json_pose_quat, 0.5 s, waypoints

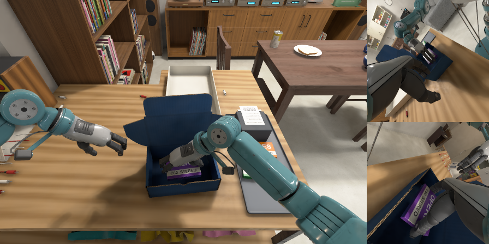R 446 4 66, 21 2 -98, -12 99 -1, 96, tips 14 -17 121, 21 108 123, 4 105 125. L 441 222 161, 17 1 -98, -6 100 0, 60, tips 16 -10 125, 21 -84 125, 4 -84 125. Base. Head 0 46. Camera 137 0 598, 70 0 -72, 0 -100 0
{"right": {"position": [0.446, 0.004, 0.066], "rotation": [0.107, -0.062, 0.992, 0.001], "gripper": 0.096, "thumb": [0.014, -0.017, 0.121], "index": [0.021, 0.108, 0.123], "middle": [0.004, 0.105, 0.125]}, "left": {"position": [0.441, 0.222, 0.161], "rotation": [0.088, -0.028, 0.996, 0.002], "gripper": 0.060, "thumb": [0.016, -0.010, 0.125], "index": [0.021, -0.084, 0.125], "middle": [0.004, -0.084, 0.125]}, "base": [0.000, 0.000, 0.000], "head": [0.000, 0.800]}

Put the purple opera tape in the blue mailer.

{"right": {"position": [0.447, 0.004, 0.014], "rotation": [0.109, -0.062, 0.992, 0.004], "gripper": 0.093, "thumb": [0.015, -0.002, 0.125], "index": [0.020, 0.098, 0.127], "middle": [0.004, 0.102, 0.125]}, "left": {"position": [0.441, 0.222, 0.162], "rotation": [0.080, -0.030, 0.996, 0.002], "thumb": [0.016, -0.009, 0.125], "index": [0.021, -0.085, 0.125], "middle": [0.004, -0.085, 0.125]}, "base": [0.000, 0.001, 0.000], "head": [0.001, 0.801]}
